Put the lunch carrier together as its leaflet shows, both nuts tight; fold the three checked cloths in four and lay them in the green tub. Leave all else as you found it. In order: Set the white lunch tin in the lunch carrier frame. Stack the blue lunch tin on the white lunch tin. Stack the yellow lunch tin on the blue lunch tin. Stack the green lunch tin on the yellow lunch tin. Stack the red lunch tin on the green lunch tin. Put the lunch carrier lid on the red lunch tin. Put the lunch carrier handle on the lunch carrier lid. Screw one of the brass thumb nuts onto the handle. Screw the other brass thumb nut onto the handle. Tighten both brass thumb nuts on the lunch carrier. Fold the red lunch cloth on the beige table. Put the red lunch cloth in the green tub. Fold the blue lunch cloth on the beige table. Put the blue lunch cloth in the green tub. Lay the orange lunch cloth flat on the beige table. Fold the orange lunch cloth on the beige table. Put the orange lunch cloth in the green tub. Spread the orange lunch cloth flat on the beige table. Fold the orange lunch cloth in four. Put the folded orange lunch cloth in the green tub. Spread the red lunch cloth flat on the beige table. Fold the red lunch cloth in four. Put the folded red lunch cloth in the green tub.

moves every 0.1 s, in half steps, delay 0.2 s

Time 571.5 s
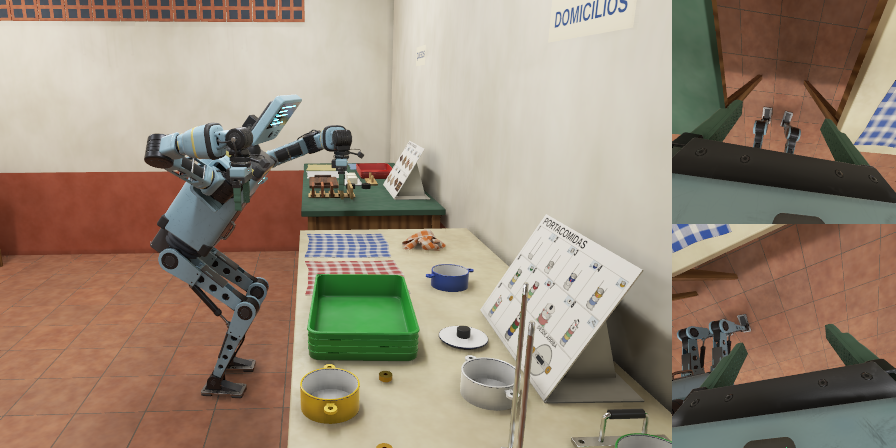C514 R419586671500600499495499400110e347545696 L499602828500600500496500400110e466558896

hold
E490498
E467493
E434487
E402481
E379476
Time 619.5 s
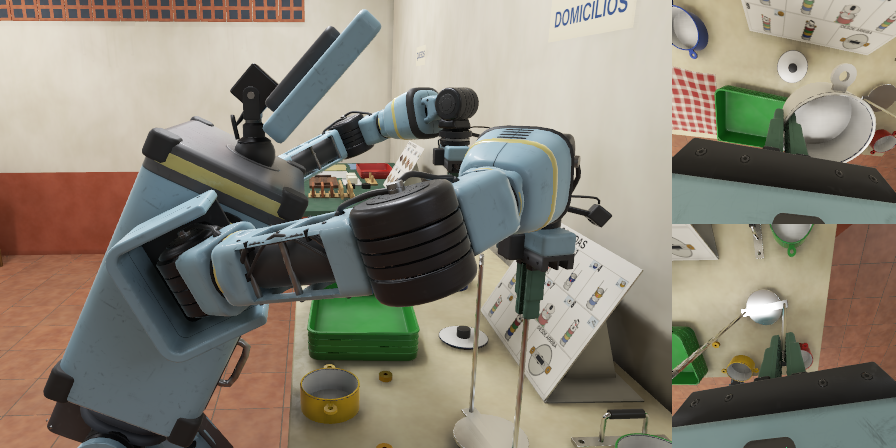C514 R568569423501600500527499404008e519525365 L563556542500600500498500400004e507523590

R511494541504474500500
R509494543506474500500
R509494541504474500500
R509494541504474502500e519494536
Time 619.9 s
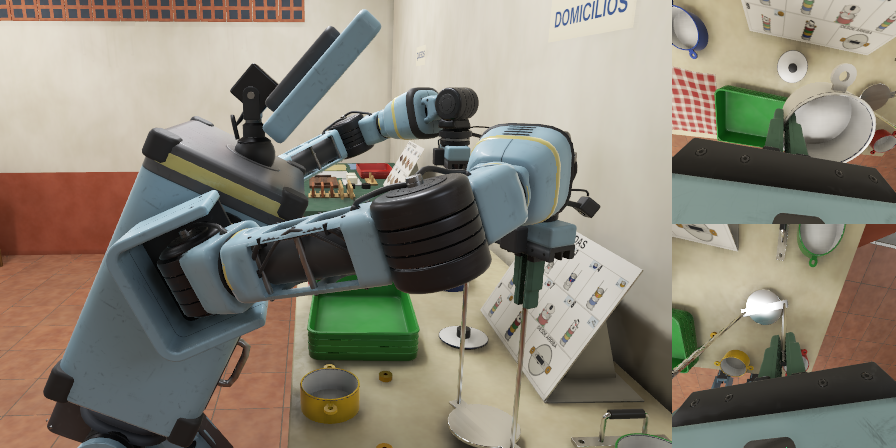C514 R570569433501600500548499412008e525525374 L563556542500600500498500400004e507523590

R511494541504474502500e519494538
R509494541504474502500e517496535
R509496539504474502500
R509494539504474500500
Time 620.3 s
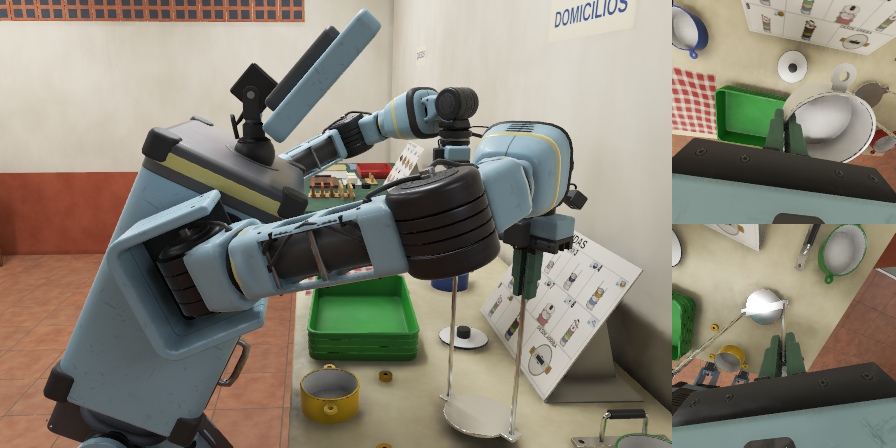C514 R573569442500600500565500424008e528524381 L563556542500600500498500400004e507523591

R509494541504474502500
R509494543504474502500
R509494541504474502500
R509494539504474502500
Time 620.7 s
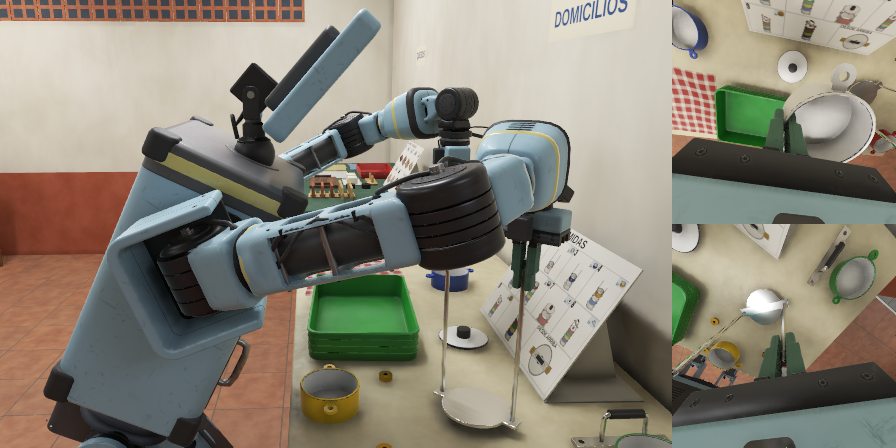C514 R575569450500600500579500438008e532525389 L563556542500600500498500400004e507522591

R509494539502474502500
R509494541502476502500
R509494541502476502500
R509494541504474504500
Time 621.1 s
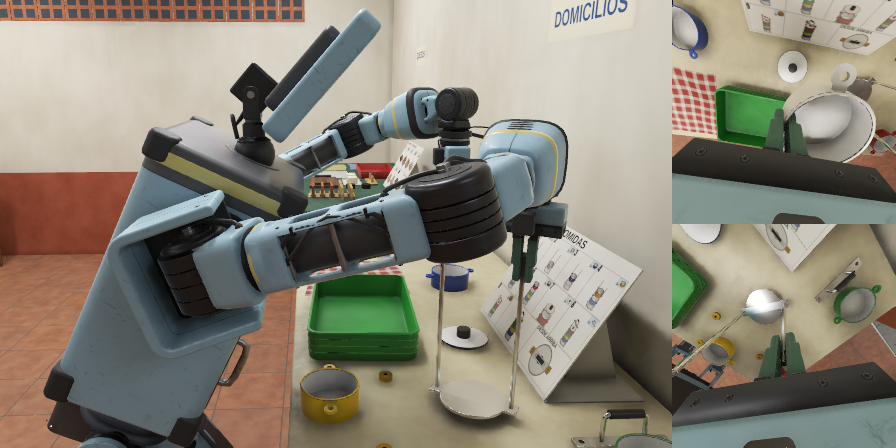C514 R577569458501600500588500453008e534525395 L563556542500600500498500400004e507522591

R509494539502474504500e508500547
R509494539502474502500e506496547
R509494541502474502500e504498546
R507494541504474502500
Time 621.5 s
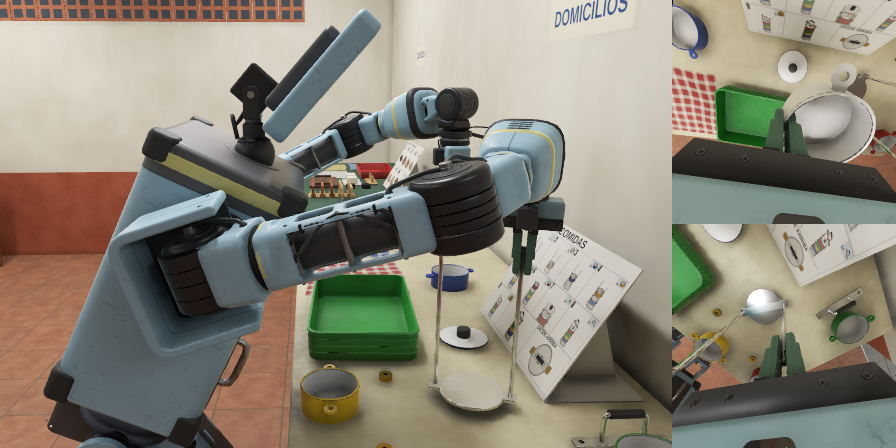C514 R580569468500600500597500474008e536526407 L563556542500600500498500400004e507523590

R507494539502474504500
R509496537502474504500
R507496537502476502500
R505496533502480502500
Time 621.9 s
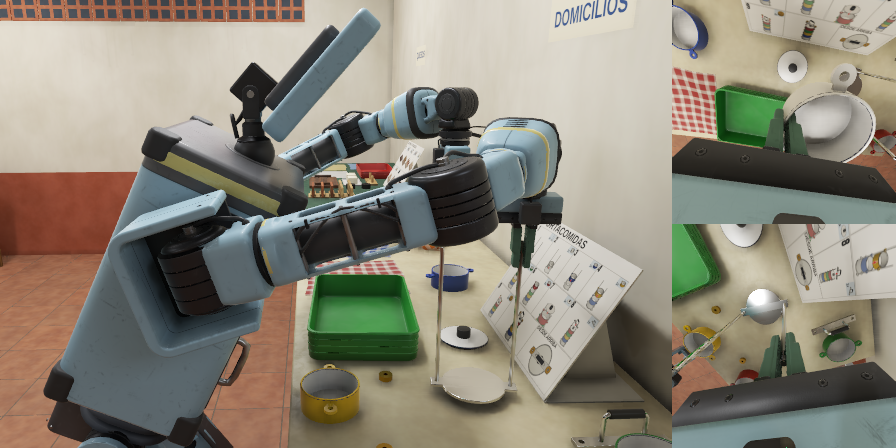C514 R583569476500600501600500494008e537527417 L563556542500600500498500400004e507522591

R504498522500486504500
R501502514500490504500
R499504508
R498504502500498504500
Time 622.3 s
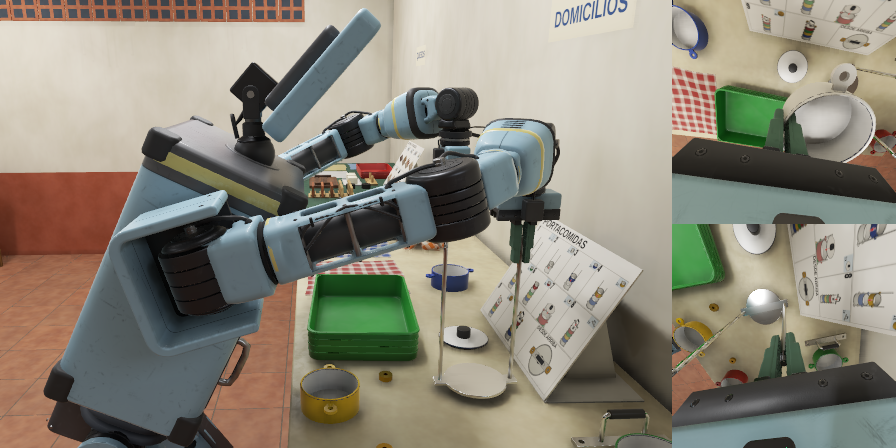C514 R585570483501600501600499508008e537528423 L563556542500600500498500400004e507522591

R496504498498500506500
R496504498498500506500
R496504500
R496502500
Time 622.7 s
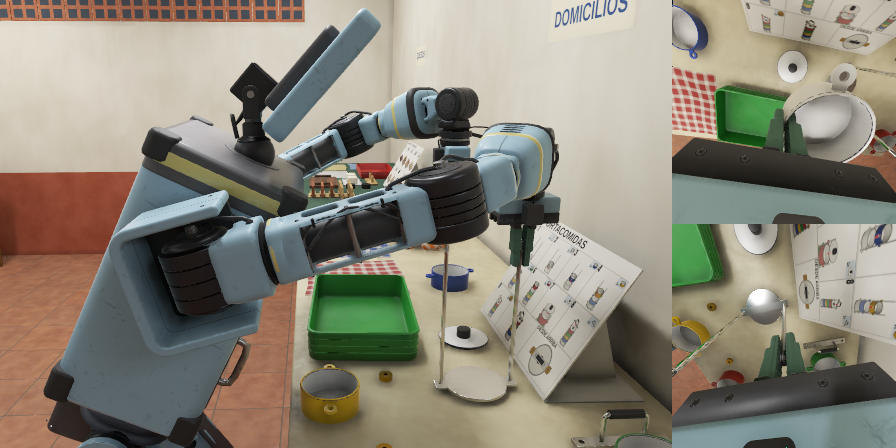C514 R585572483501600500600499509008e537529424 L563556542500600500498500400004e507522591

R496500500500500506500
R496500500
hold
hold
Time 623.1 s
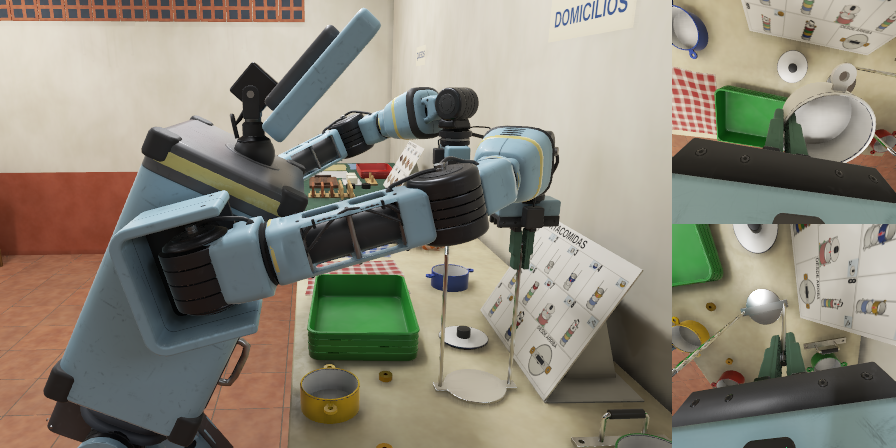C514 R585573483500600500600500509008e537530424 L563556542500600500498500400004e507522591

R496506498498500500527
R496504498
R496502500
hold
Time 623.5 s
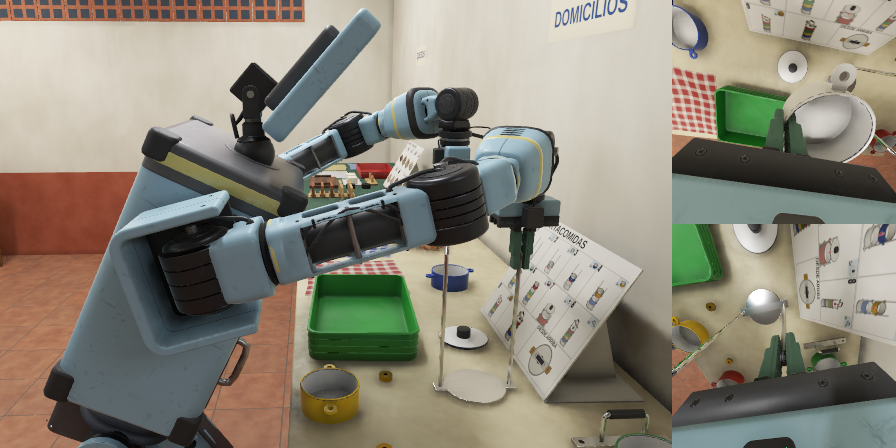C514 R585573483501600500600499509021e537530424 L563556542500600500498500400004e507522591

R500500500
R500498500
R500494500
R500488500
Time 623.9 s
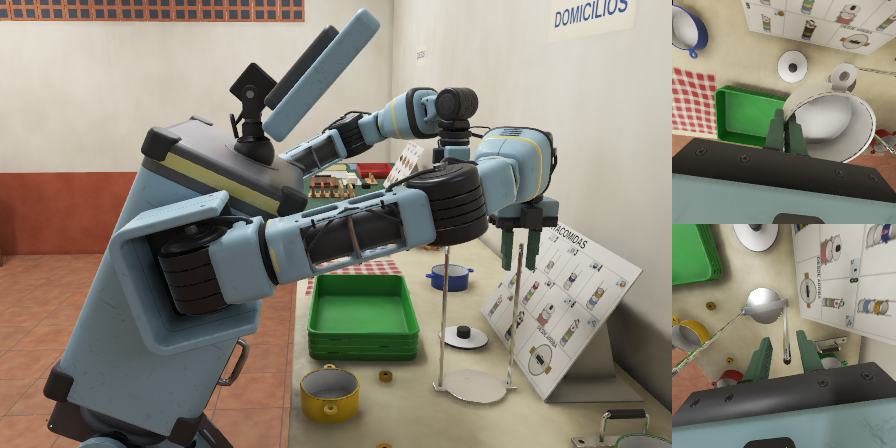C514 R584573483501600500600500509035e537530424 L563556542500600500498500400004e507522591

R500478500
R500468500
R500458500e491476511
R500452500e489472513
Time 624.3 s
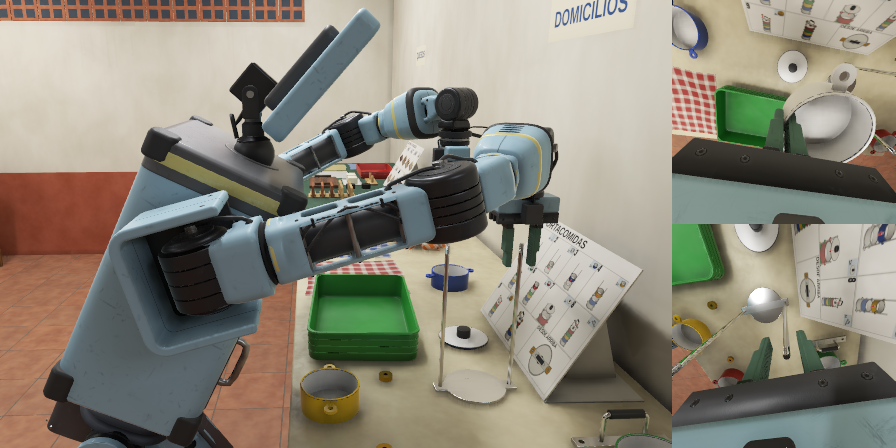C514 R584570483500600500600500509035e537529425 L563556542500600500498500400004e507522591

R498450496502500500500e491474507
R495452492504500500540
R489464483508500501540
R486468475514500501540
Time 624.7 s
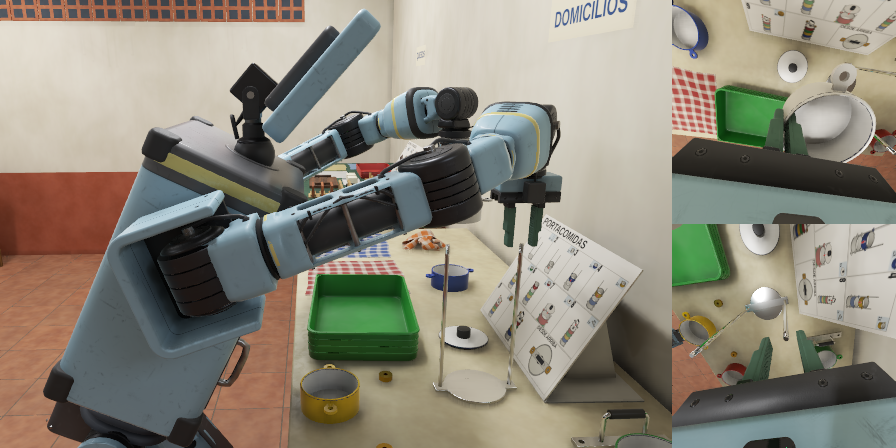C514 R584560483500600500600500509035e535523427 L563556542500600500498500400004e507522591

R481478462520500504535
R475484456524500504500
R472486452526502502500
R472486452526502502500
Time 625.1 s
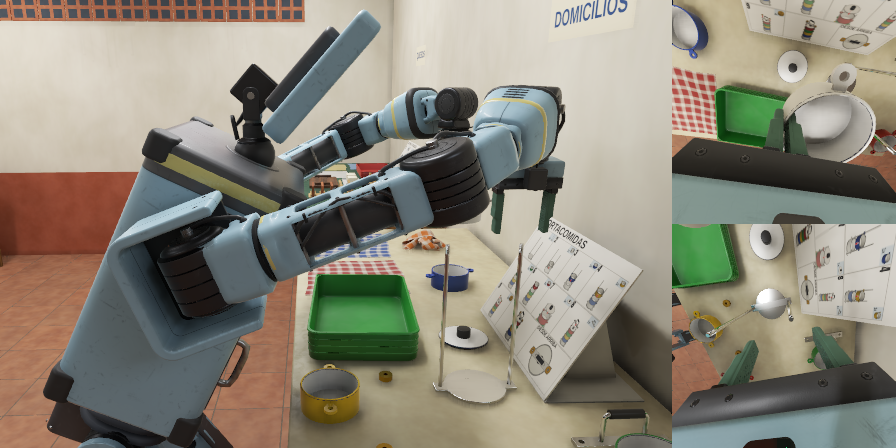C514 R581553478499599510600500510084e535521415 L563556542500600500498500400004e507523591

R472484450526500504500e484518404
R472486450526500504500e479516410
R472486452526500504500
R474486454526500504500
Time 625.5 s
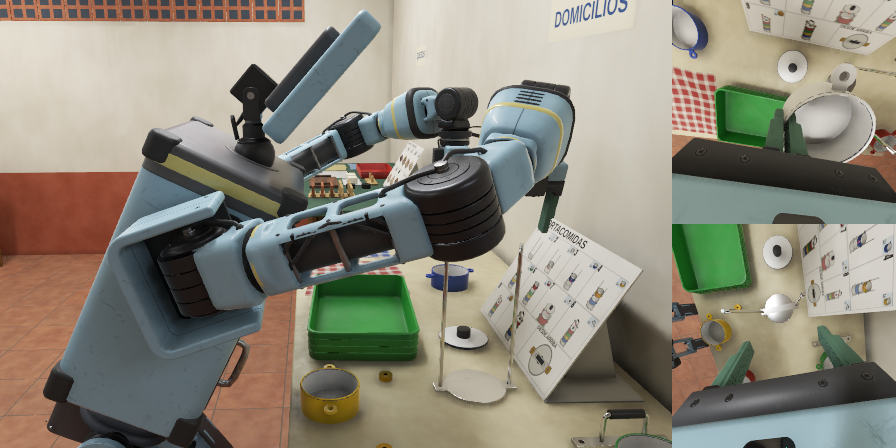C514 R574550466498595532600499509090e532526388 L563556542500600500498500400004e507523591

R477488458524500502500
R479488464518500501500
R484492475512500503500
R491494487508500503500
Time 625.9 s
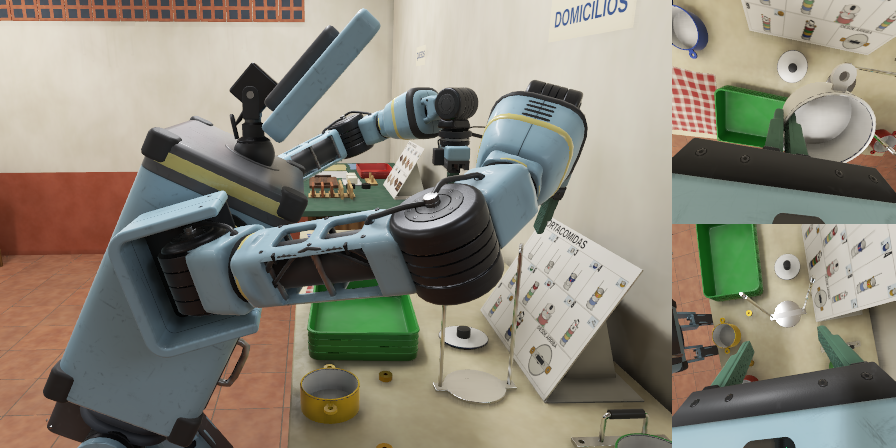C514 R569548457497588547600499508090e528530376 L563556542500600500498500400004e507523591

R498498494504500500500
hold
hold
hold
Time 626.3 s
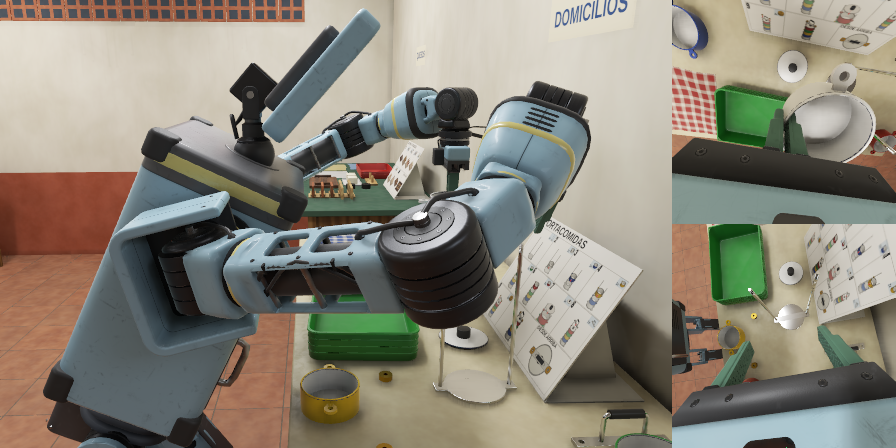C514 R567546453496585553600500508090e525533371 L563556542500600500498500400004e507523591

L500500494
L501500484
L505500468
L507500456500502500500
L508502444
